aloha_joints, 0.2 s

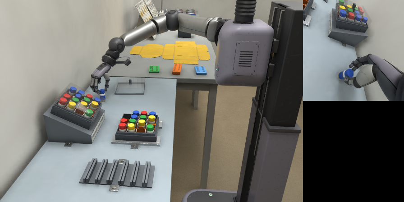R joints 97 42 67 84 -77 -36 -8, 590 -89 52, 0 0 -100, 71 71 0, 27, tips 12 20 105, 20 59 106, 5 59 105, -9 34 55. Torso joints 719. Base. Camera 264 992 533, 9 -90 -43, -100 -10 0
[1.701, 0.726, 1.176, 1.464, -1.349, -0.637, -0.139, 0.33, 0.012, 0.020, 0.105, 0.020, 0.059, 0.106, 0.005, 0.059, 0.105, -0.009, 0.034, 0.055, 0.719, 0.000, 0.000, 0.000]

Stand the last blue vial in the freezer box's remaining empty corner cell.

[1.701, 0.725, 1.176, 1.465, -1.350, -0.635, -0.138, 0.30, 0.012, 0.022, 0.105, 0.020, 0.057, 0.106, 0.005, 0.057, 0.105, -0.009, 0.034, 0.055, 0.719, 0.000, 0.000, 0.000]
